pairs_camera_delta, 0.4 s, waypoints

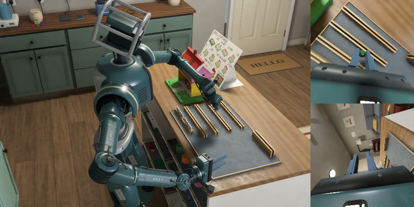R 266 221 1385, 83 -31 46, 1 84 54, 24. L 350 16 2010, 39 55 74, 68 38 -63, 18. Base. Camera 1213, -2 -84 -54

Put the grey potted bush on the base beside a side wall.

R: position x=+0 y=+0 z=+0 | L: position x=-68 y=-75 z=+105 rotation rx=+0.1 ry=+4.0 rz=+3.0 grip=-18 | base forward=+0 left=+0 turn_left=+0.0
